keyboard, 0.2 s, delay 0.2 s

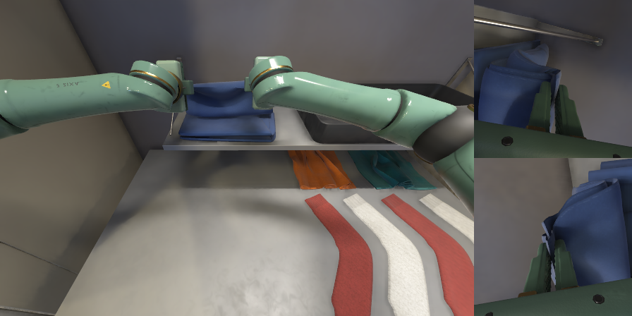R 62 185 512, -1 34 94, -1 94 -34, 7. L -154 192 509, 0 34 94, -1 -94 34, 7. Base. Head 0 43. Camera 578, 0 68 73, 100 0 0

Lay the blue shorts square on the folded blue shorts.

R> f9 s9 k1 x3 L> d1 f9 s9 k1 x1
